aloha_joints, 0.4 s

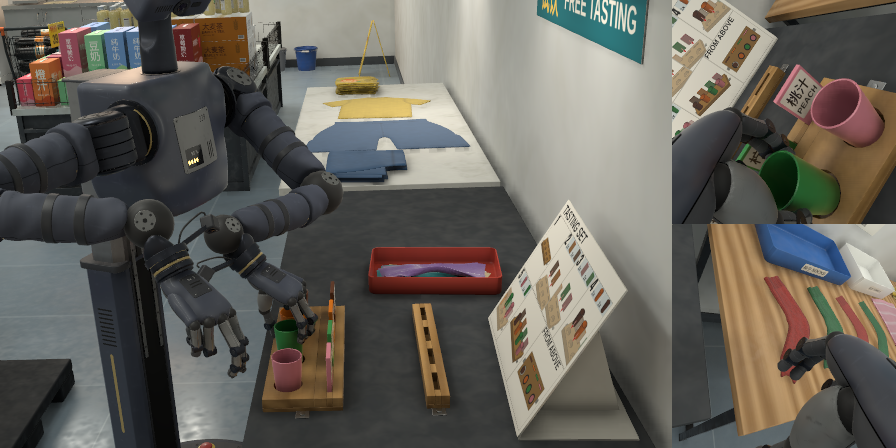R joints 99 100 -108 125 55 -58 51, 422 -458 194, 0 -1 -100, 96 -28 0, 73, tips 15 2 125, 24 91 125, 6 91 125, -9 40 66, -21 39 60. L joints 55 -12 -95 92 14 -106 91, 394 -167 82, 11 12 -99, -99 7 -10, 45, tips 16 -14 124, 24 -74 125, 6 -73 125, -10 -42 56, -22 -42 51. Torso joints 739. Base. Camera 1020 -1343 785, -38 86 -35, 92 39 -4
[0.962, -0.210, -1.654, 1.604, 0.239, -1.842, 1.582, 0.46, 0.016, -0.014, 0.124, 0.024, -0.074, 0.125, 0.006, -0.073, 0.125, -0.010, -0.042, 0.056, -0.022, -0.042, 0.051, 1.728, 1.752, -1.885, 2.175, 0.961, -1.004, 0.891, 0.76, 0.015, 0.002, 0.125, 0.024, 0.091, 0.125, 0.006, 0.091, 0.125, -0.009, 0.040, 0.066, -0.021, 0.039, 0.060, 0.739, 0.000, 0.000, 0.000]

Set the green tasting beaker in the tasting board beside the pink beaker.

[0.906, -0.203, -1.625, 1.593, 0.175, -1.835, 1.549, 0.31, 0.016, -0.026, 0.123, 0.023, -0.068, 0.124, 0.006, -0.066, 0.124, -0.010, -0.043, 0.056, -0.021, -0.042, 0.051, 1.728, 1.752, -1.884, 2.175, 0.962, -1.004, 0.890, 0.77, 0.015, 0.002, 0.125, 0.024, 0.091, 0.125, 0.006, 0.091, 0.125, -0.010, 0.040, 0.066, -0.021, 0.039, 0.060, 0.739, 0.000, 0.000, 0.000]
